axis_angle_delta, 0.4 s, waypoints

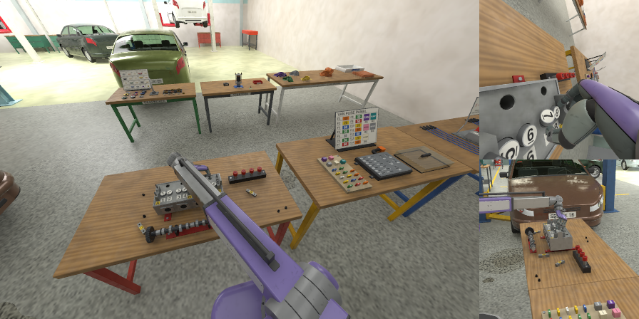R 715 193 157, -40 -22 -89, 48 -87 0, 23, tips 15 19 122, 15 79 123, 6 36 87, -8 31 78, -18 32 70. Base. Camera 38 152 905, 72 -18 -67, -25 -97 0

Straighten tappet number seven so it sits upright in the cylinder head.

position: -0.4 -0.2 -2.4; rotation: -0.20 0.18 0.96 1.4; gripper: 2.0; thumb: 0.0 0.1 0.0; index: 0.0 -0.7 0.1; middle: 0.0 0.0 0.0; ring: -0.1 0.0 0.0; little: 0.0 0.0 0.1
base: -0.1 -0.1 0.0
